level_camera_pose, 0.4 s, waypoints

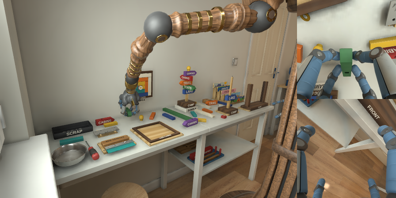R 1098 489 1340, -32 77 55, 87 1 50, 195, tips 0 -110 179, 109 0 179, 0 109 179, -109 0 179. L -135 404 1140, -14 90 42, -47 31 -83, 36, tips 0 28 177, 27 -2 178, 1 -28 176, -29 2 177. Base. Camera 1309, 0 26 96, 100 -1 0
R775622585468577555587501550195t500500500i500500500m500500500r500500500 L466601535486590542453531417036t500500500i500500500m500500500r500500500 B500500500

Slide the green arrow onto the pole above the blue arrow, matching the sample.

L488591541486590542453531417022t500496498i491507496m499504498r504497498
